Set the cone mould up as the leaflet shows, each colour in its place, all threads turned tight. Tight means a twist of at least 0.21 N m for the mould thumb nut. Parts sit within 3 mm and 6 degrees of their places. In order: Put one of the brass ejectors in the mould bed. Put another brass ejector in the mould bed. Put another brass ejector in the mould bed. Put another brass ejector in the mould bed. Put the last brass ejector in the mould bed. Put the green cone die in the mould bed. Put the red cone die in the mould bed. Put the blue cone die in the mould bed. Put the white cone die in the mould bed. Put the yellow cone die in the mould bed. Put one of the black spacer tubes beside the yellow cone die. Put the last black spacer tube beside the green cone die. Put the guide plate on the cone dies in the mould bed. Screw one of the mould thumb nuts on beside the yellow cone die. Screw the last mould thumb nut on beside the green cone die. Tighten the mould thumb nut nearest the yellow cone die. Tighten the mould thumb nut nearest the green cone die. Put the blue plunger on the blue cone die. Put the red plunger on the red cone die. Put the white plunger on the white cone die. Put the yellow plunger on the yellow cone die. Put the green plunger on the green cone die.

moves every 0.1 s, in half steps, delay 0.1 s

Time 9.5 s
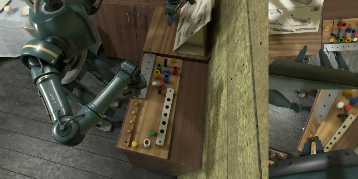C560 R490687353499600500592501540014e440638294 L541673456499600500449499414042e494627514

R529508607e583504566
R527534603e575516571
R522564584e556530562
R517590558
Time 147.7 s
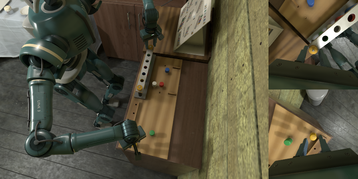C560 R488713301500600501415500447038e415645286 L512697438500600501407500463038e497633510

L523474471500484500500
L538494451500474500500
L549512438500468500500
L556526429500464500500
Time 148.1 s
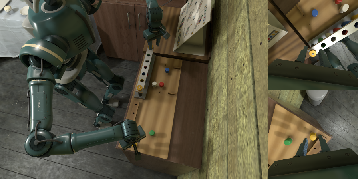C560 R488713301500600501415500447038e415645286 L519695429499600501415500447038e501632500

L558536428500462500500
L556546429500462500500
L554552431500462498500
L545552444500470498500
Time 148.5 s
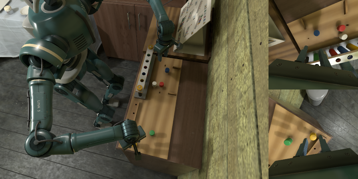C560 R488713301500600501415500447038e415645286 L531704413499600501433500426038e506637482

L533548460498478498500
L518542480498488498500
L507532493
L502518500
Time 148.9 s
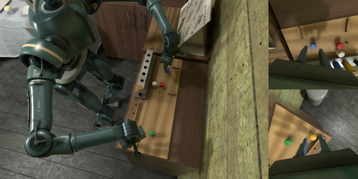C560 R488713301500600501415500447038e415645286 L535713408499600501441500419038e506642475

hold
hold
hold
L500518500
L500534500
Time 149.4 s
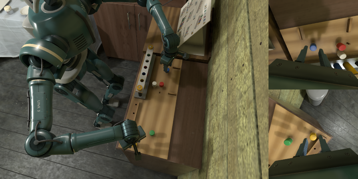C560 R488713301500600501415500447038e415645286 L535714408499600500441500419038e506643475

L500534500
L500520500
L500510500
hold
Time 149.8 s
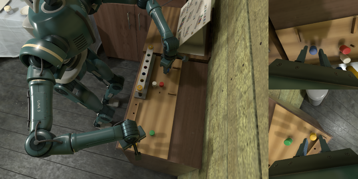C560 R488713301500600501415500447038e415645286 L535720408499600500441500420038e505646474

hold
L500500500500500500462
hold
hold
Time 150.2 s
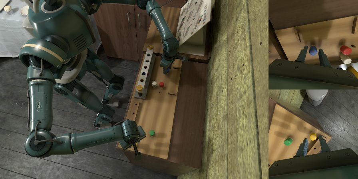C560 R488713301500600501415500447038e415645286 L535720408499600500441500420030e505646474

hold
L500496500
L498480500
L496462499
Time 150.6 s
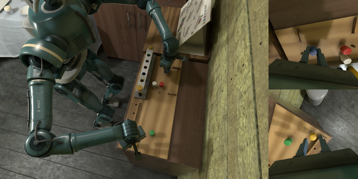C560 R488713301500600501415500447038e415645286 L535720408499600500441500420024e505646474

L481444490500502500500
L464434484500504500500
L447428476500506500500
L434428472502506502500
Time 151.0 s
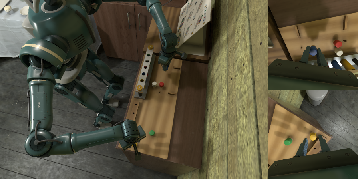C560 R488713301500600501415500447038e415645286 L532709406500600500439500420024e506641475

L423434467502508502500e502460486
L419444462500510500500e501466478
L417460462500510500500e499476478
L421476465500508502500e499482474
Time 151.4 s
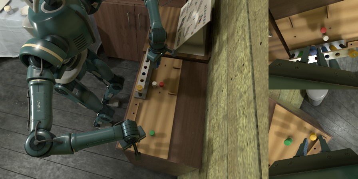C560 R488713301500600501415500448038e415645286 L514694398500600501434501425024e506632472

L434492470500506502500e499494472
L451504478500504500500
L472518487500504500500
L489526495
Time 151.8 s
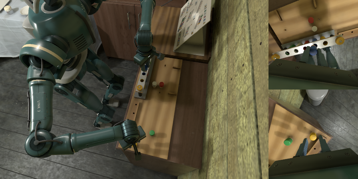C560 R488713301500600501415500447038e415646286 L502693393500600501431501427024e506631467

L500518500
L502506502
hold
hold
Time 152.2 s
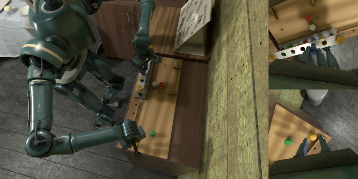C560 R488713301500600501415500447038e415646286 L501696393500600501431500428024e506633467

L502502500
L502504500498498500500
L500508500
L500512500
L500522500
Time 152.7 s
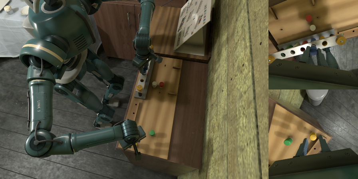C560 R488713301500600501415500447038e415646286 L501697393500600500431500427024e506634467

L500528498
L500524500
L500512500
hold
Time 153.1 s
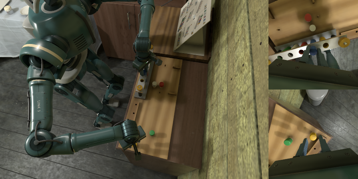C560 R488713301500600501415500447038e415646286 L501702393500600500431500427024e506636467

hold
L500500500500500500511
hold
hold
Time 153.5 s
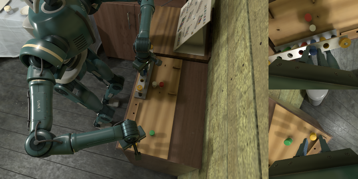C560 R488713301500600501415500447038e415646286 L501702393500600500431500427030e506636467

hold
L500496500
L500476500
L502456500500500500503
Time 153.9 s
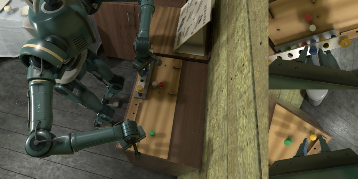C560 R488713301500600501415500447038e415646286 L501701393500600500431500427035e506636467

L517458494
L538476485
L556502479
L567524476
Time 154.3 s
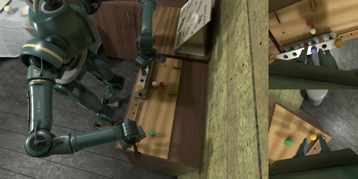C560 R488713301500600501415500447038e415646286 L506695390500600500431500427035e506632466

L571544475
L570556477
L560562478
L544560482
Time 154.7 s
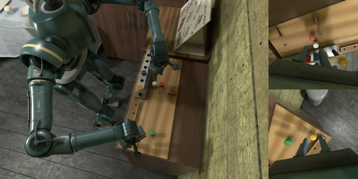C560 R488713301500600501415500447038e415646286 L522706385499600500431500427038e504639457

L525550491
L510536497
L502520500
L500506500500500500500
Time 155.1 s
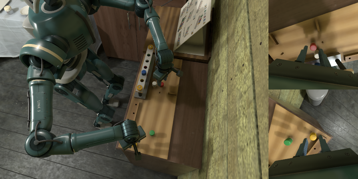C560 R488713301500600501415500447038e415646286 L526714384499600500431500428038e503643454

hold
hold
L498518500
L498534500
L500534500
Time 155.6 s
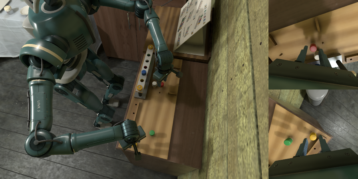C560 R487713301500600501415500447038e415646286 L525716384499600500431500427038e503644453

L500520500
L500510500
hold
hold
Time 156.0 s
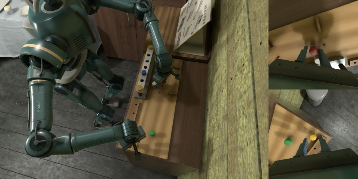C560 R488713301500600501415500447038e415646286 L526720384499600500431500427038e503647453

L500500500500502500462
hold
hold
hold
hold
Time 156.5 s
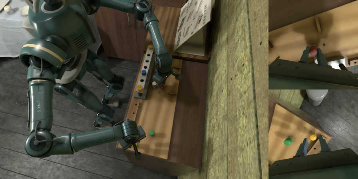C560 R488713301500600501415500447038e415646286 L526720384499600500431500428024e502647453

hold
L500496500
L500478500
L498458500
L494440503
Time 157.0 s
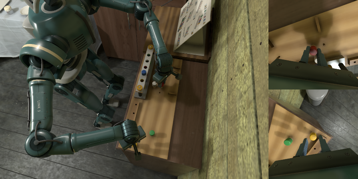C560 R488713301500600501415500447038e415646286 L526717384499600500431500428024e503645453

L491430509500502500500
L478430521500508500500
L462430533500514500500
L451438544502516500500
